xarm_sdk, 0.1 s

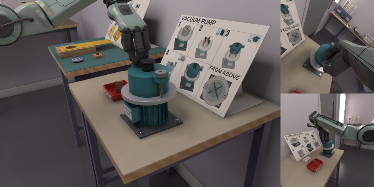R 673 -79 192, 0 0 -100, -5 -100 0, 19, tips 15 35 148, 31 73 149, 8 75 149, -13 52 67. Base. Camera 344 -696 405, 43 79 -44, 86 -50 -6
arm.set_servo_cartesian([672.7, -79.2, 192.3, 179.8, -0.3, -2.6])
arm.set_gripper_position(143)
arm.move_thumb(15.0, 35.3, 147.6)
arm.move_index(31.2, 73.0, 149.0)
arm.move_middle(7.5, 74.7, 149.5)
arm.move_ring(-13.4, 52.1, 67.5)
base.move(0.0, 0.0, 0.0)

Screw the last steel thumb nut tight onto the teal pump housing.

arm.set_servo_cartesian([672.0, -79.6, 193.1, 179.9, -0.2, -2.7])
arm.set_gripper_position(45)
arm.move_thumb(15.8, 37.8, 147.0)
arm.move_index(30.7, 72.7, 148.6)
arm.move_middle(7.3, 73.6, 148.9)
arm.move_ring(-13.4, 52.2, 67.5)
